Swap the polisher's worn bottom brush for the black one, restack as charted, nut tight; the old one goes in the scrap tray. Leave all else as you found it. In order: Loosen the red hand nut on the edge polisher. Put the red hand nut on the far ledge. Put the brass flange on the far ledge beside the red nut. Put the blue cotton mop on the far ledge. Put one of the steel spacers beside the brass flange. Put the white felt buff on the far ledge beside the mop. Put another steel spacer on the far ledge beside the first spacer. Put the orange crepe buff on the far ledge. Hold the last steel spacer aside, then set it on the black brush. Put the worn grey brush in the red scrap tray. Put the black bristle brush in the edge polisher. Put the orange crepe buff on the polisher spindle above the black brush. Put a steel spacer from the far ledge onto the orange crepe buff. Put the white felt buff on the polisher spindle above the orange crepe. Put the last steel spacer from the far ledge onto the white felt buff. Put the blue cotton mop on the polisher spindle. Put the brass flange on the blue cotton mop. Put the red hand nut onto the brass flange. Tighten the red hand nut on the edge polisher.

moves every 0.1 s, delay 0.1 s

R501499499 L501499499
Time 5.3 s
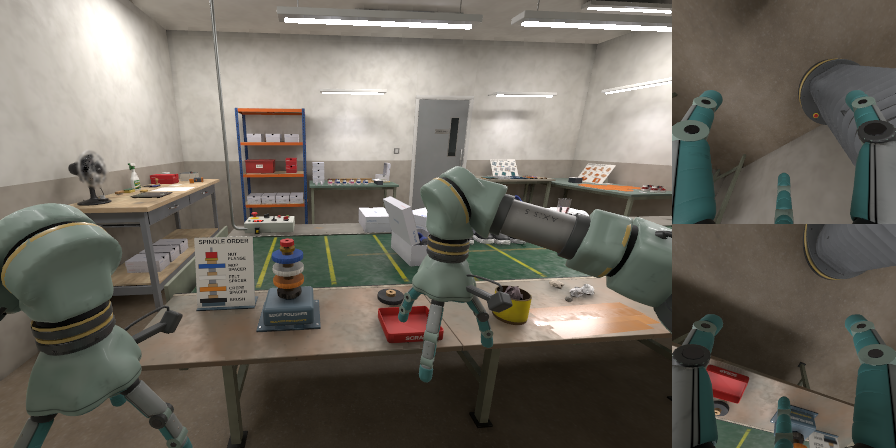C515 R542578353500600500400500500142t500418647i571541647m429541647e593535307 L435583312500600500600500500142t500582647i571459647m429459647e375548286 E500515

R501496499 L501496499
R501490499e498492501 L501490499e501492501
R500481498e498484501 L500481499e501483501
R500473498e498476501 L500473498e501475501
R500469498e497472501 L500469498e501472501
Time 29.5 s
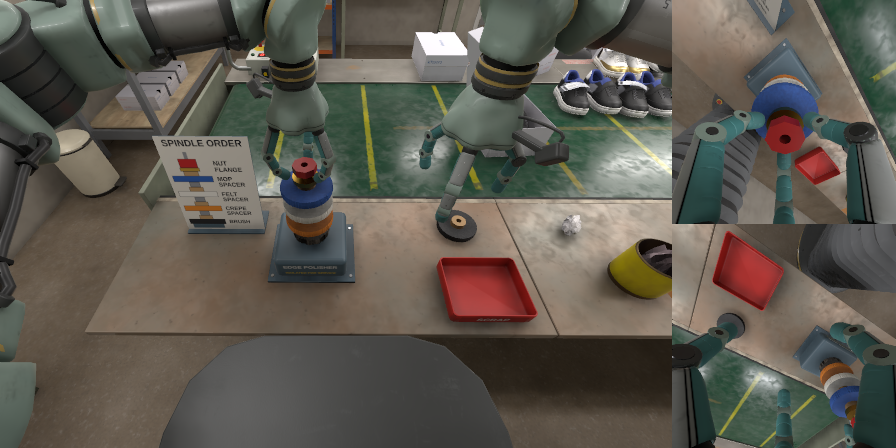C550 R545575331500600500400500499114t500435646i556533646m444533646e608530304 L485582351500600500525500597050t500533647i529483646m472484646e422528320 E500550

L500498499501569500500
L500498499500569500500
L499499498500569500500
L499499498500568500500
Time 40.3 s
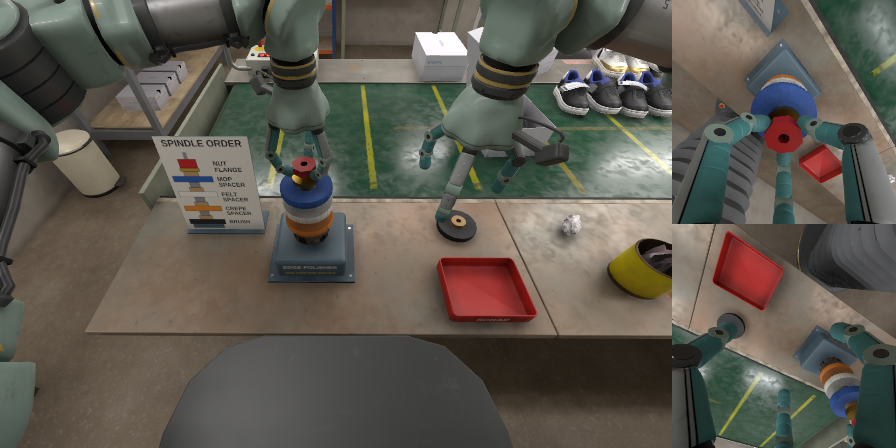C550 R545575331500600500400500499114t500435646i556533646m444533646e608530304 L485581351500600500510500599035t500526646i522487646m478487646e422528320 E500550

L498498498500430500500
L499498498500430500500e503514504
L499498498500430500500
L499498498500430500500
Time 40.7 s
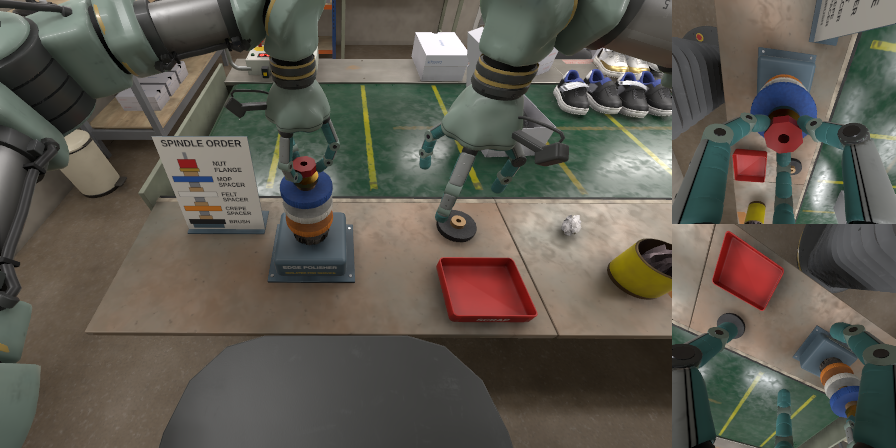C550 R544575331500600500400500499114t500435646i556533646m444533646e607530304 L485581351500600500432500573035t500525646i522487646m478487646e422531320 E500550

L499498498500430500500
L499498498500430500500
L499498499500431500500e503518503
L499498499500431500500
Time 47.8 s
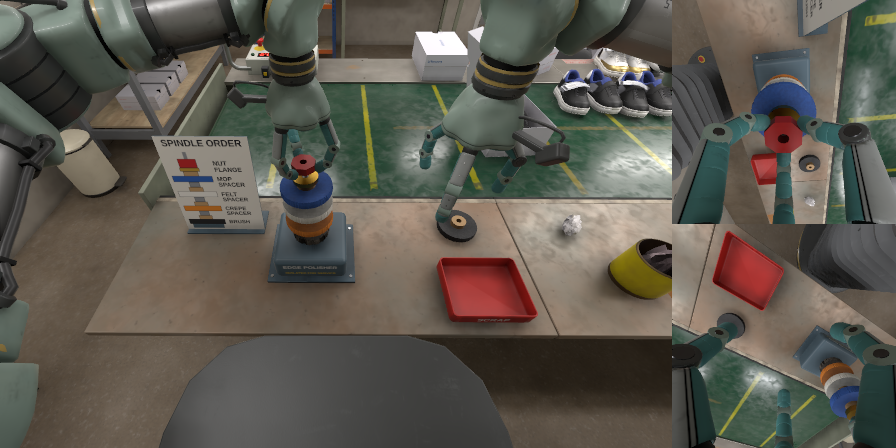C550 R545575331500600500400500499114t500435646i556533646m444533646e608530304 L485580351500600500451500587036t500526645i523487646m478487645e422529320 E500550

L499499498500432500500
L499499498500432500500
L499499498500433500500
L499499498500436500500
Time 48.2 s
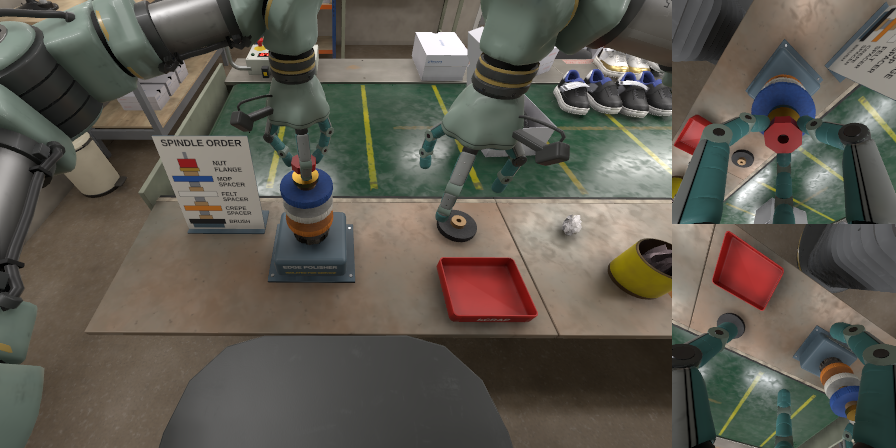C550 R545575331500600500400500499114t500435646i556533646m444533646e608530304 L485580351500600500403500522036t500525645i523486646m478487645e422533321 E500550

L499499498500455500500
hold
hold
hold
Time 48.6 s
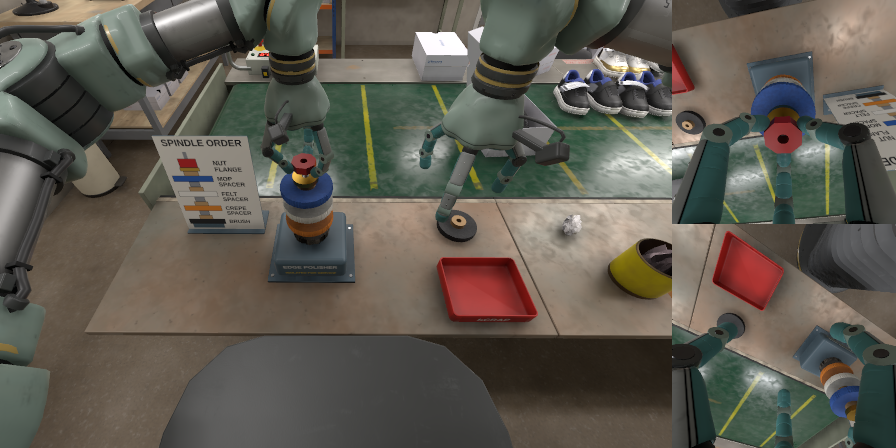C550 R545575331500600500400500499114t500435646i556533646m444533646e608530304 L485580351500600500407500464036t500525645i523486646m477487645e423536321 E500550

hold
L499490499t500474487i466518477m531520479
L498481498t500477490i469516482m527518483
L492470496t500480491i472515484m525516485
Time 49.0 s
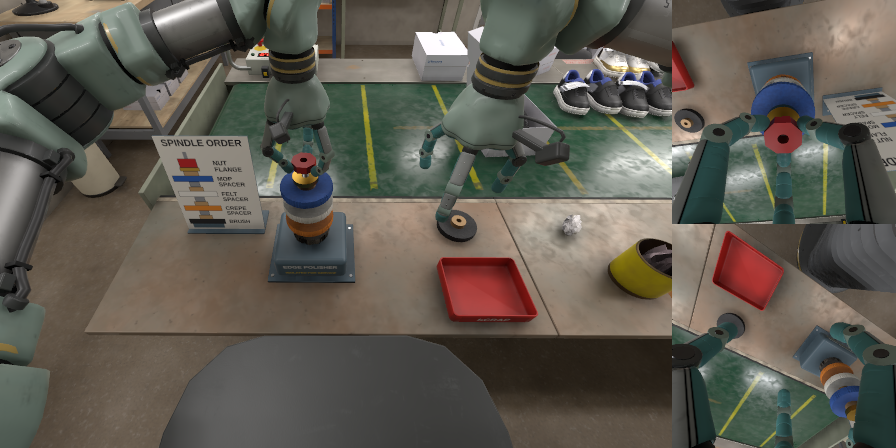C550 R545575331500600500400500499114t500435646i556533646m444533646e608530304 L485579351500600500407500464036t500525645i523486646m477487645e423536321 E500550

L482468494500501500500t500481492i474514486m523515487
L463477490500504499500t500482493i476513488m522514489
L445493485500506500500t500483493i477512488m521513489
L432508481500508500500t500484494i478511489m520513490e439513478
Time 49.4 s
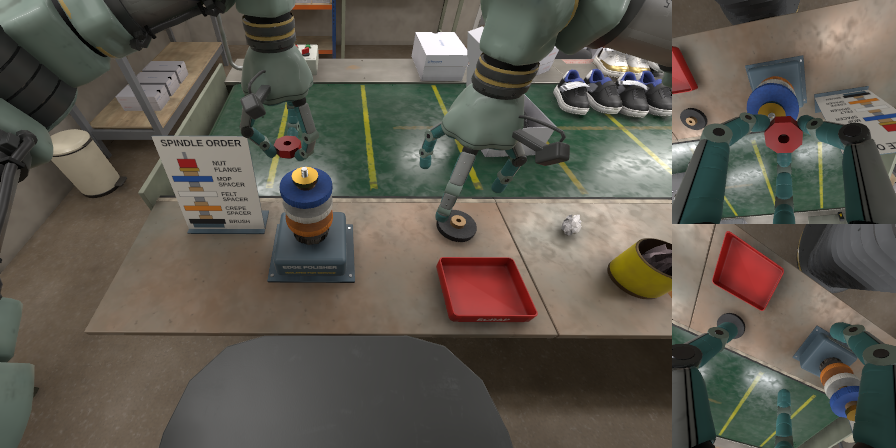C550 R544575331500600500400500499114t500435646i556533646m444533646e607530304 L477570349500600500406500466037t500526646i523487646m477487646e418529319 E500550

L428518480500508500500m520512490
L434532480500509500500i479511490m519512491
L441544481500509500500
L449555482499509500500
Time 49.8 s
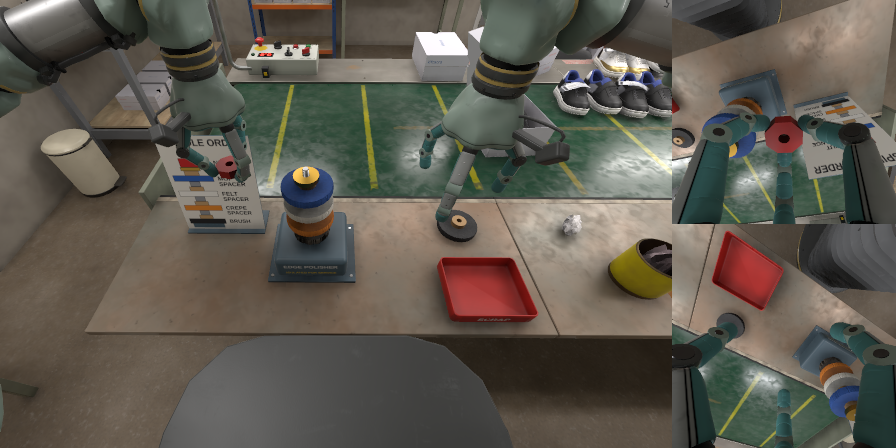C550 R545575331500600500400500499114t500435646i556533646m444533646e608530304 L454577343500600501403501476037t500527646i523487646m477487646e397535310 E500550

R501499499 L452559483499508500500
L454560484500508501500
L454560484500508501500
L454560484500508500500t500485494i480510491m519511491
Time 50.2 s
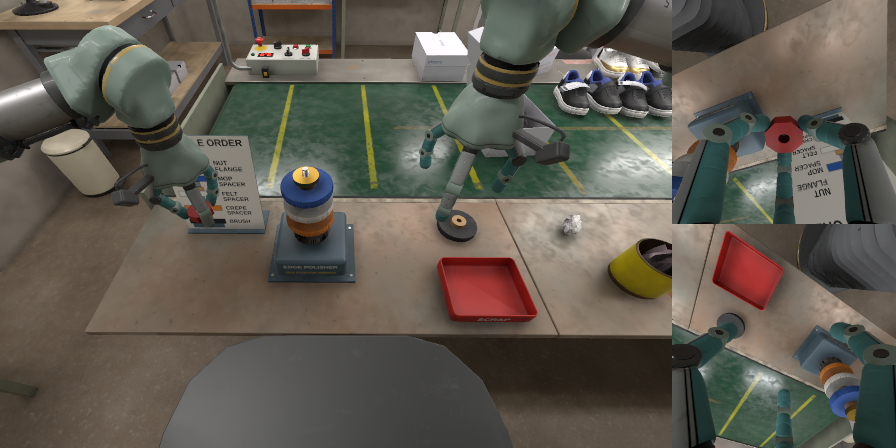C550 R545575332500600500400500499114t500435646i556533646m444533646e608530304 L436598337500600500401500486037t500527646i523486646m476487646e380548299 E500550

L454560484500508500500
L456560484500508500500
L460559486501508500500i480511490
L471557489
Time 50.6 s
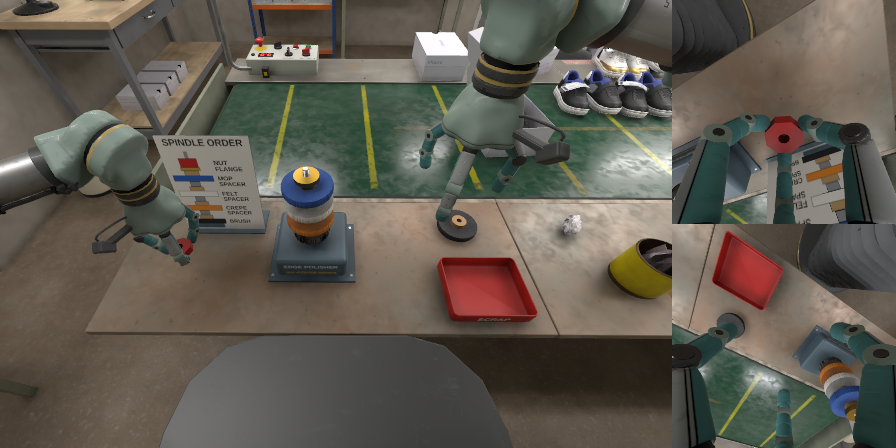C550 R545575332500600500400500499114t500435646i556533646m444533646e608530305 L420620332501600500400501496037t500527646i523486646m476487646e370559285 E500550

L483553493500503501500
L493544496500501501500
L498535498
L500524499
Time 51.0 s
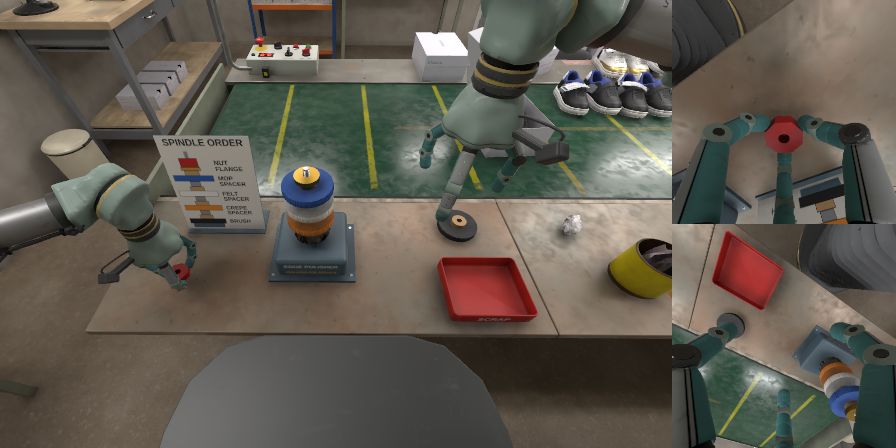C550 R545575332500600500400500499114t500435646i556533646m444533646e608530305 L414639330500600500400500500037t500527646i523487646m477487646e367566279 E500550

L501515499
L501507499
hold
hold
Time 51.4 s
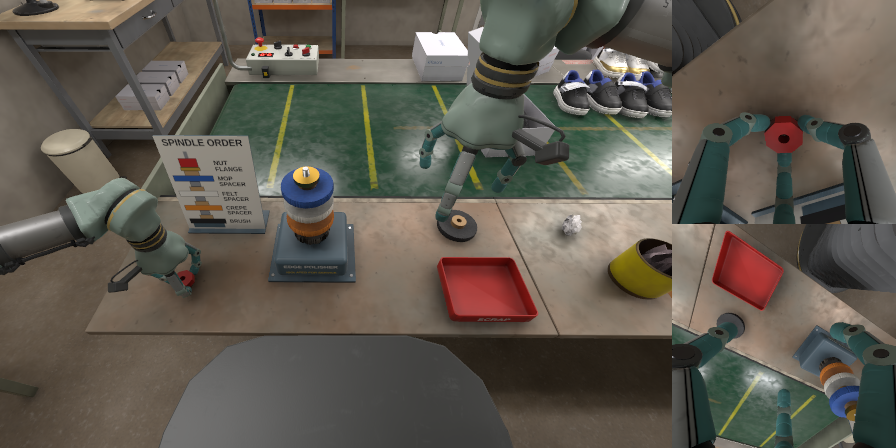C550 R545575332500600500400500499114t500435646i556533646m444533646e608530305 L414644330500600500400500500037t500527646i523487646m477487646e368570279 E500550

hold
Lt500488496i485508494m514508494
Lt500496498i495503498m505503498
Lt500501500i501500500m499500500
Lt500502500i502499500m498499500
Lt500503500i502498500m497499500
L501498499t500504500i503498500m497498500
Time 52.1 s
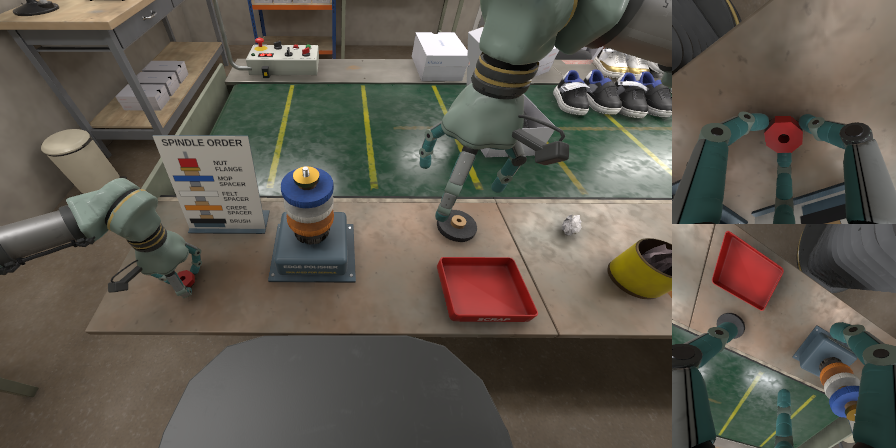C550 R545575332500600500400500499114t500435646i556533646m444533646e608530305 L414644330500600500400500500041t500528646i525486646m475486646e368570279 E500550

L501491499t500511500i509494500m491494500
L501481499i509495500
L502464500m493496500
L505449501t500503500e499476506
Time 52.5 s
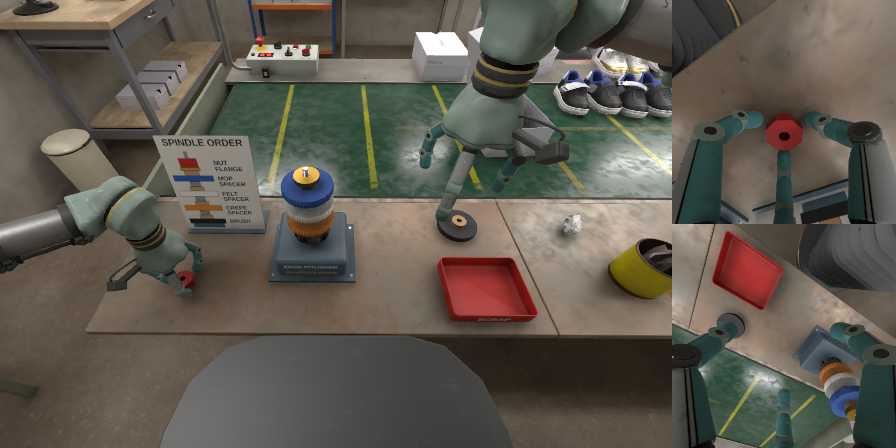C550 R545575332500600500400500499114t500435646i556533646m444533646e608530305 L414642330500600500400500500059t500538646i532481646m468482646e367569279 E500550

L516440504
L528437508
L539439511
L545441514
